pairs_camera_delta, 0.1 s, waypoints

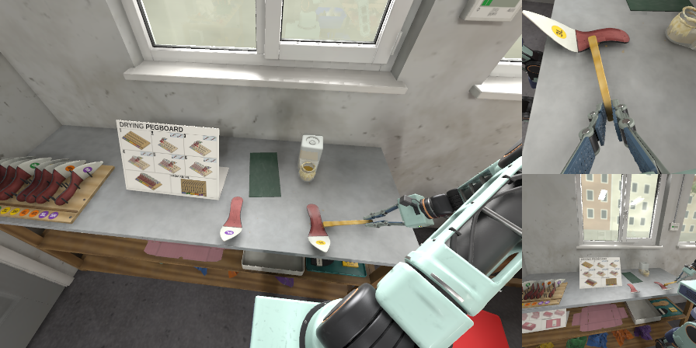R 412 177 800, -55 37 75, -4 -91 42, 13. Base. Head 6 49. Camera 761, 0 -66 -75

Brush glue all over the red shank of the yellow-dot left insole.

position x=-8 y=-3 z=-3 rotation rx=+0.0 ry=-0.7 rz=+0.0 grip=-4 | base forward=+0 left=+0 turn_left=+0.0 | head pan=-0.2 tilt=-0.1
